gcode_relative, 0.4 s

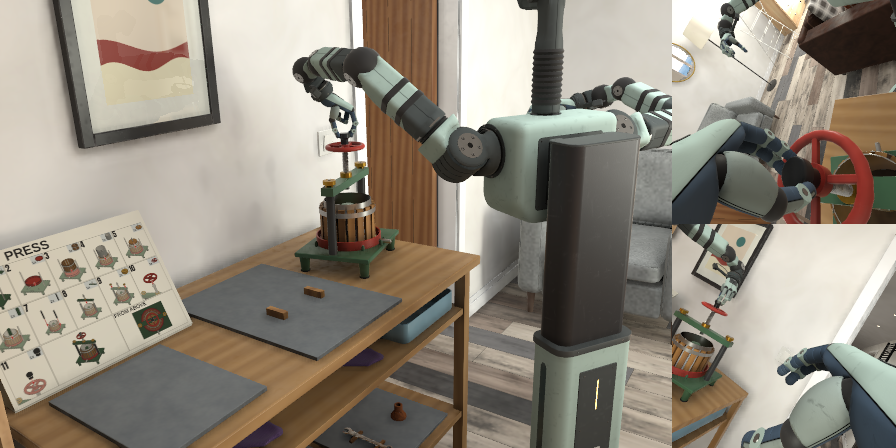R 430 -296 352, 6 66 -75, 59 58 56, 60, tips 13 3 105, 20 76 105, 5 76 105, -8 34 55. L 508 313 376, 0 1 -100, 8 100 1, 23, tips 17 -22 104, 19 -59 105, 4 -56 105, -9 -36 47. Base. Camera -1069 942 643, 89 -34 -30, -37 -93 -5

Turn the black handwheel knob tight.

T1 G91 G1 X-0.4 Y-0.4 Z0.1 A0.0 B0.0 C0.0 S60.6
T2 G91 G1 X-1.8 Y-0.1 Z0.9 A0.1 B0.3 C-11.8 S7.5
T2 M100 (thumb) -2.2 -3.5 -2.1
T2 M100 (index) 0.3 1.7 -0.1
T2 M100 (middle) 0.1 1.7 -0.5
